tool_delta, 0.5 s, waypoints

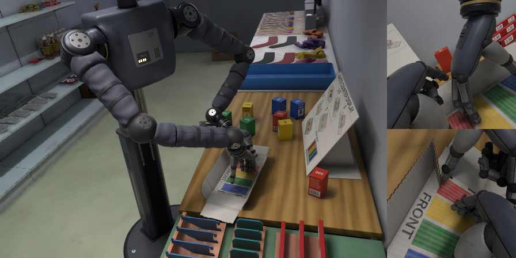R 84 798 1014, -12 98 -14, 50 18 85, 93, tips 15 -7 124, 21 101 125, 4 101 125, -13 102 122, -28 101 104. L 116 762 1081, 21 86 -47, -70 47 54, 70, tips 14 10 123, 16 -106 123, 6 -43 75, -10 -40 66, -21 -39 59. Base. Camera 825, -6 49 87, 99 12 0

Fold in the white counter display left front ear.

R501496520508503501502t500500500i500500500m496513500r500500500l500500500 L491470461500500500502t503502499i500500500m500500500r500500500l500500501 B500500500
